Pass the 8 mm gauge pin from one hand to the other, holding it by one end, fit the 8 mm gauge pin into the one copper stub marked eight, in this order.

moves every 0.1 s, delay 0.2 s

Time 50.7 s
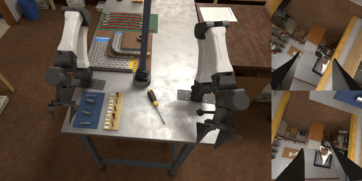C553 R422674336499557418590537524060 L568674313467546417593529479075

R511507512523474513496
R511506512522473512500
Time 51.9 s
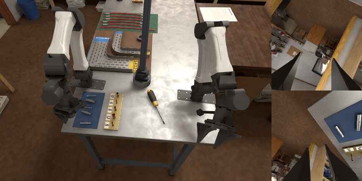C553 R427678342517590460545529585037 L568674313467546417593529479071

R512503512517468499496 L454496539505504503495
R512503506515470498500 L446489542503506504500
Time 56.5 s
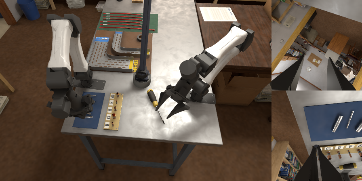C553 R442684349541591496498505600007 L524662342441540430581536453051

R562476491500493466500 L462472512497500514496
R562473488499494465500 L449468523497505516500
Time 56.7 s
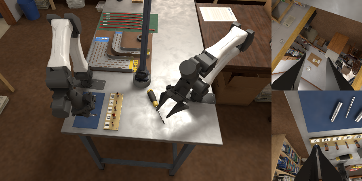C553 R448682349551586500496503600007 L524662342442540429581537454047

R562472489499495464500 L439464533498508519495
R561474493501496464500 L432462540499512519500
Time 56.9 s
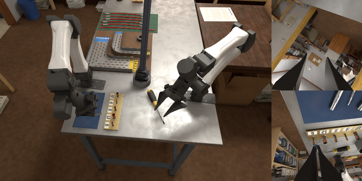C553 R455680349561579503494501600007 L521662344440539430580538453043

R559478499504496465500 L429465542499515519500
R553482502505496469500 L434474526499512515500
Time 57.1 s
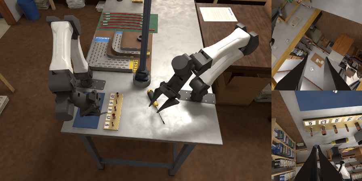C553 R462677349571570505492502600007 L514660348435536433575541449038

R546485505506496474500 L442483505499508512500
R535485507504496480500 L454490490499503508500
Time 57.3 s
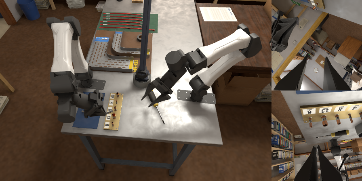C553 R468675348579561506490503599007 L505658355428533438569545443038

R526483508501497485500 L464493484
R518484506499498490500 L474492485499500506500
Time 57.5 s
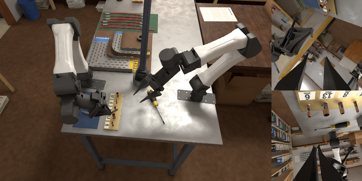C553 R475672348586551508488503599007 L498657358424530443564547440038

L481490488498500505500
L486488492
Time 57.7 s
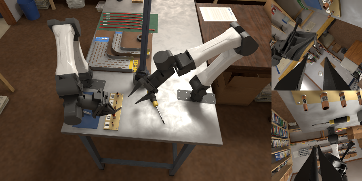C553 R478671349589545511487503599007 L493659356424531443564548440038

hold
hold
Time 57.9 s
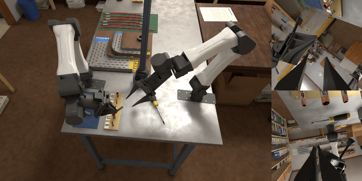C553 R480670349590542511486503599007 L491660354424530443564548440038

hold
hold
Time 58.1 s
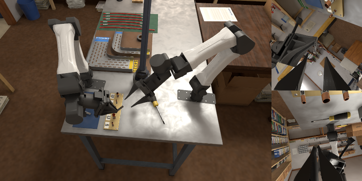C553 R480669349590542511486504599007 L490659354424530442564548440038

hold
L488488496499502504495
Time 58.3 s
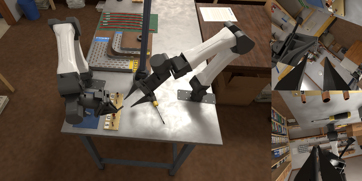C553 R480669349590542511487504599007 L490659354424529442564549440038

L483488494498503504489
L478490490
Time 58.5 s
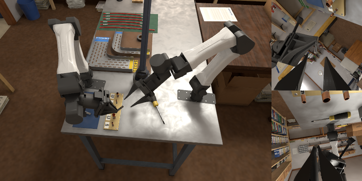C553 R480669349590542511487504599007 L490659354424529442564549440038

L475492487498502504500
L476493486499501503500
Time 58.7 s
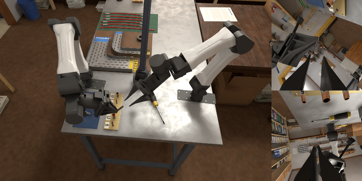C553 R480669349590542511487504599007 L488659353423529443563549440027

L479494486
L483493488
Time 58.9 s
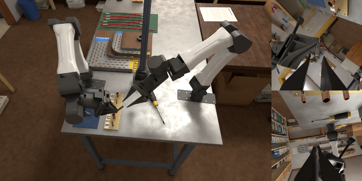C553 R480669349590542511487504599007 L486660352423529443563549439027

L486492491498501503500
hold
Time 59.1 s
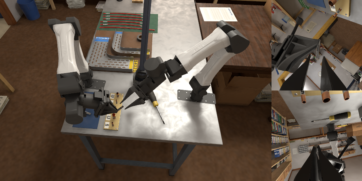C553 R480669349590542511487504599007 L484661350423530443563549440027

hold
L492490496
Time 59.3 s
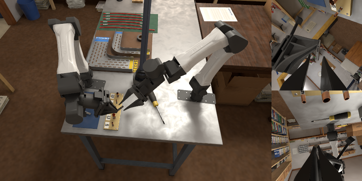C553 R480669349590542511487504599007 L483661349423529443563549440027

hold
hold
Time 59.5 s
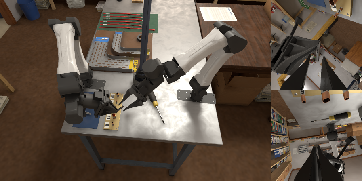C553 R480669349590542511487504599007 L483661349423529443563549440027

hold
L494491497499500502473
hold
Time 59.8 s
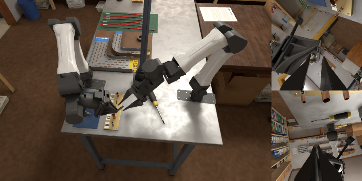C553 R480669349590542511487504599007 L482661349423529443563549439027

hold
L493490497
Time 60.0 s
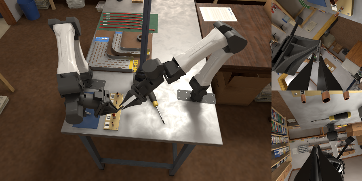C553 R480669349590542511487504599007 L483661349423529443563549440007

L493490497499501503500
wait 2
R504495504500499497523
hold
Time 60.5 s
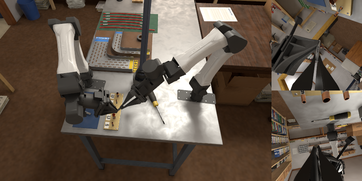C553 R480669349590542511487504599007 L482661349423529443563549440007

hold
hold
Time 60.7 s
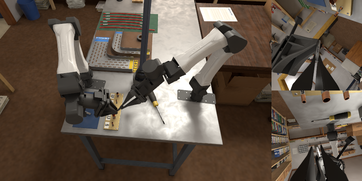C553 R480669349590542511487504599028 L482661349423529443563549439007

R502496504
R496496502500499499500
R487496498500499501500
R472495489500503505500 L494490497
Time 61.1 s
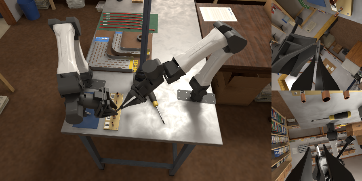C553 R480669349590541511487504599030 L482661349423529444563549439007

R459493478500508510500 L494491498498501502500
R454493472499516513500 L494497504497506497500
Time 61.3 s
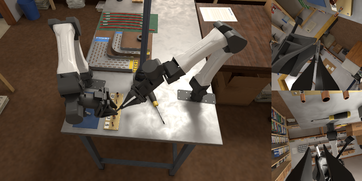C553 R480669350590541511486504599030 L482661349423529444563549439007

R454496473499521516500 L493504511495512491500
R460499476501525516500 L492508518493518486500
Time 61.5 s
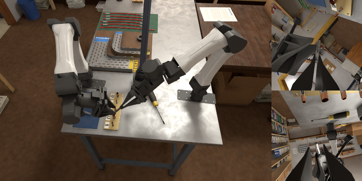C553 R476668348590542509488504599030 L482661349423529444563549439007

R465499475501528517500 L491512523491522482500
R468498472501530516500 L490514526490525479500
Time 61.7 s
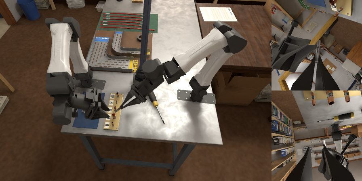C553 R470667344588547502495504600030 L482661349422529444562548438007

R469501470502532516500 L490515529488528478500
R471500467503533515500 L490513529488529478500
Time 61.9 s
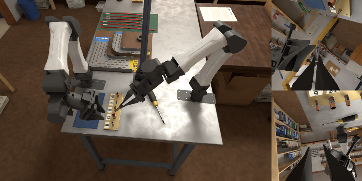C553 R466666341585552495504503600030 L481662351420532449560543433007

R472497465502532514500 L490512529487529479500
R476501468503528513500 L491511528487529479500
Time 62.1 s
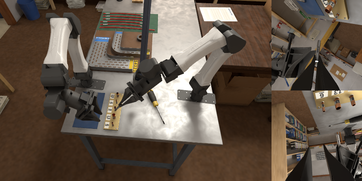C553 R463665338581557485515504599030 L480663354418536455557535426007

R482505473504522511500 L491510527487528480500
R487505478503516508500 L490510526488528480500
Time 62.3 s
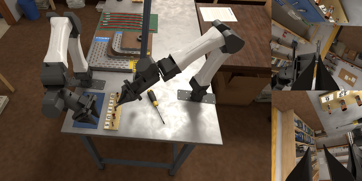C553 R460666335575562477527503596030 L479664357417541462551527418007

L490509525488527481500
L486507523488525485500
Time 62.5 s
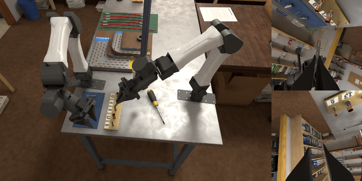C553 R458667332569566471536502593030 L477665360417546469543519412007

L484507521490522488500
L489517518492517490500
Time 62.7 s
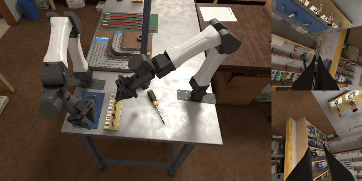C553 R456668330565569468542502591030 L475666363417550475535512407007

L495527513495512492500
L501530509497508493500
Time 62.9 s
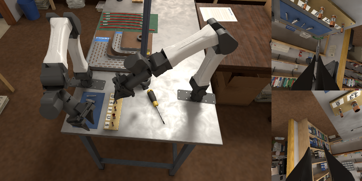C553 R455669330564570468544501590030 L474666366418554480527506404007

L503527506
L504522504499504496500
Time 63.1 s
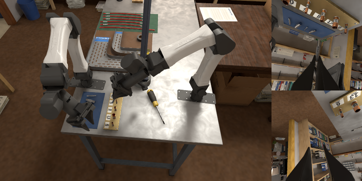C553 R455669330564570468544501590030 L472668367419556484521502402007

hold
hold
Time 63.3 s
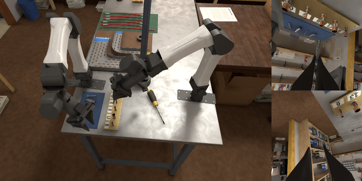C553 R455669330564570468544501590030 L473671368420558485519501402007

hold
hold
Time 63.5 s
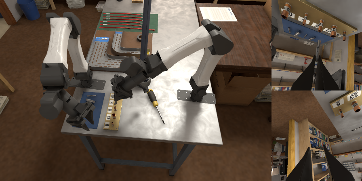C553 R455669330564570468544501590030 L474674368421560485519500402007

hold
L497507500499500501500
L496509498499499501500
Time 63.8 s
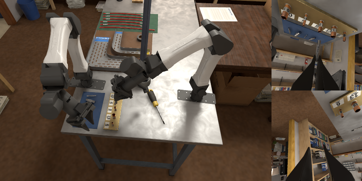C553 R455669330564570468544501590030 L473674368421559485518500402007

L495511498499498502500
L495515499
L496517500
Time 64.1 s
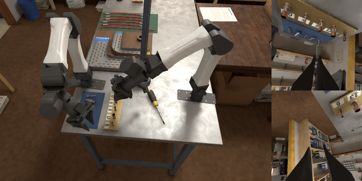C553 R455669330564570468544501590030 L473674368421559485518500402007

L497518501
L498517502500499499500
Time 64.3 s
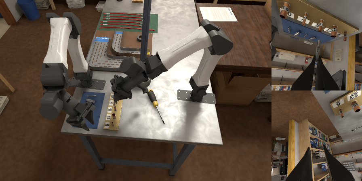C553 R455669330564570468544501590030 L473674368420558485519500402007

L498515503
hold
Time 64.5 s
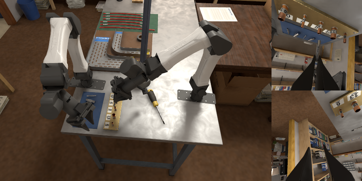C553 R455669330564570468544501590030 L473676368420558484519499402007

hold
hold
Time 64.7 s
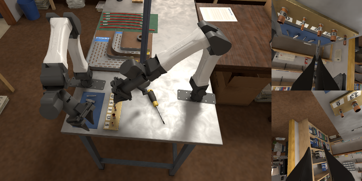C553 R455669329564570468544501590030 L472677368420558484519499402007

L500508501
hold
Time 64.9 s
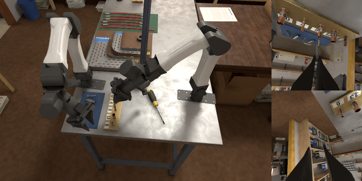C553 R455669329564570468544501590030 L472678368420558484519499402007

hold
L499503500501498501500
L499500500502498503500
L499501500502497504500
L501504500
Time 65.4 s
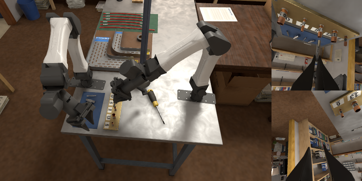C553 R455669329564570468544501590030 L472678368420558484519499402007

L502506500502498503500
L504506501502498501500
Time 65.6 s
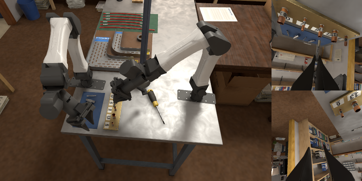C553 R455669329564570468544501590030 L472678368420558484520500402007

L510508502502499497500
L517511503502500492500
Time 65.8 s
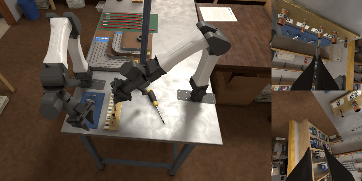C553 R455669329564570468544501590030 L472679368420558484520501402007

L520513503502500490500
L522514504502500489500
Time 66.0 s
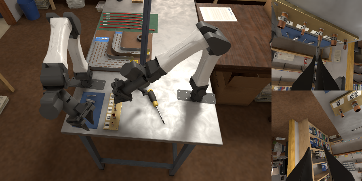C553 R455669329564570468544501590030 L473680368420558484520501402007

hold
L521513504
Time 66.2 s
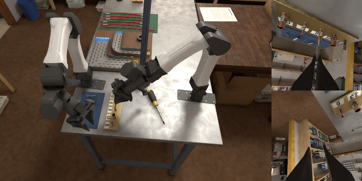C553 R455669329564570468544501590030 L473680368420559484520501402007

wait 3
L530528505503500482500
L537541506504500474500
L541545506504500469500
L542545506504500464500
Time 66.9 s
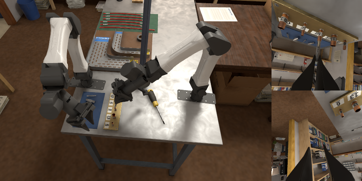C553 R455669329564570468544501590030 L473680369421559484520501402007

L538541505504500463500
L534536504504500463500
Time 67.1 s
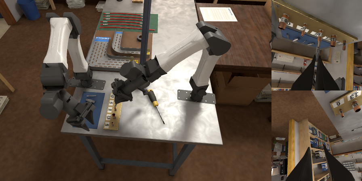C553 R455669329564570468544501590030 L474681369422561485520501402007

L526529502503500466500
L516523501
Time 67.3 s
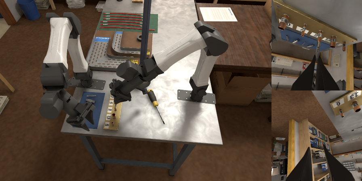C553 R455669329564570468544501590030 L473681369426566486520501402007

L507517499501500476500
L498513498500500483500
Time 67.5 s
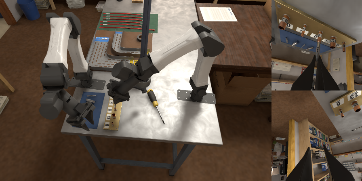C553 R455669329564570468544501590030 L472681368431572487520501402007

L497515498499500488500
L497518498498500493500
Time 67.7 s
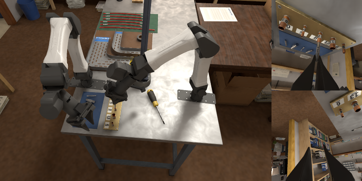C553 R455669329564570468544501590030 L471682368437577487520500402007

L499519499
L500520499
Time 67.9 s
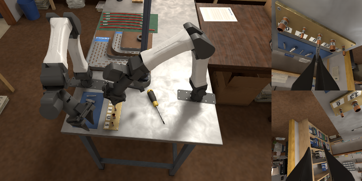C553 R455669329564570468544501590030 L471684368441580488520500402007

L501520499498500498500
L503522499498500497500
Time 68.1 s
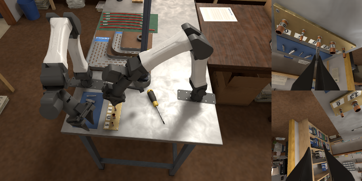C553 R455669329564570468544501590030 L470685368442581487520499402007

L506525500499500496500
L509526500499500494500
